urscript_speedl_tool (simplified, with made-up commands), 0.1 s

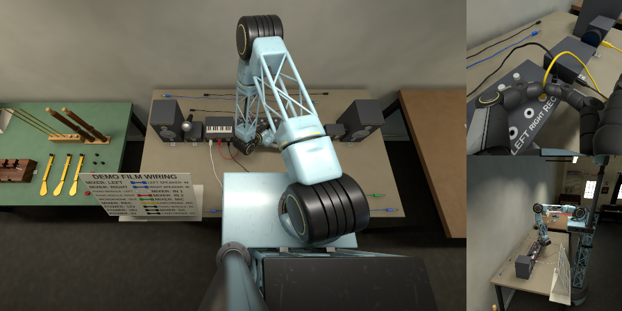R 249 1022 549, 71 47 52, 60 -2 -80, 0, tips 0 -14 158, 30 125 157, 0 9 161, -30 122 159. Base. Head 0 69. Camera 1114, 0 93 36, 100 0 0

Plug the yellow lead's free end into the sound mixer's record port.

speedl(in_tool([-0.013, 0.005, 0.012, 0.00, 0.00, 0.00]), a=5)
rq_move(255)
set_thumb([0.000, 0.083, -0.035])
set_index([0.000, -0.032, 0.032])
set_middle([0.000, -0.121, -0.074])
set_ring([0.000, -0.038, 0.027])
set_base([0.000, 0.000, 0.00])
set_head([0.00, 0.00])
